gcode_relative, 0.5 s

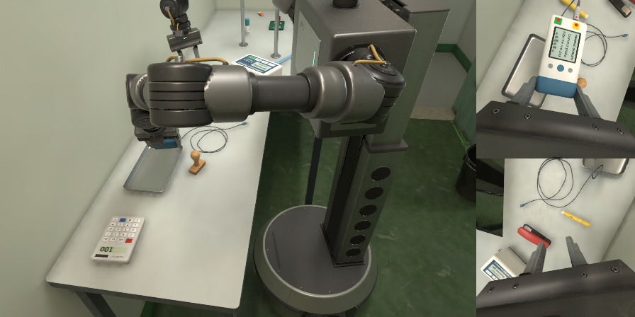R 463 -300 214, -15 12 -98, 97 23 -12, 40. L 545 36 140, -2 -48 -88, -100 3 1, 70. Base. Camera 364 815 750, -3 -74 -67, -100 8 -4

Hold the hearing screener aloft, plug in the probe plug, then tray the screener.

T1 G91 G1 X-0.2 Y-0.5 Z-0.7
T2 G91 G1 X64.0 Y31.4 Z-50.2 A0.2 B0.1 C-10.0 S59.6
